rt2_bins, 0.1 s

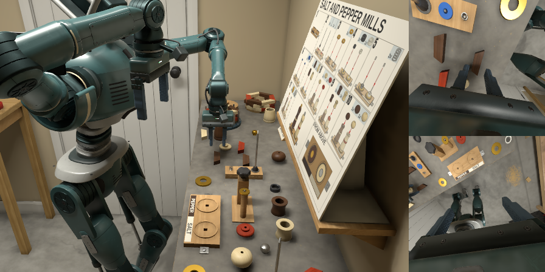R 300 -184 366, 0 0 -100, 0 -100 0, 110. L 354 198 78, 1 -1 -100, -96 -27 -1, 36. Base. Camera 646 -853 662, -28 85 -45, 95 31 0

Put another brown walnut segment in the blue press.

0 128 128 128 128 128 128 0 128 128 126 128 128 128 172 128 128 128
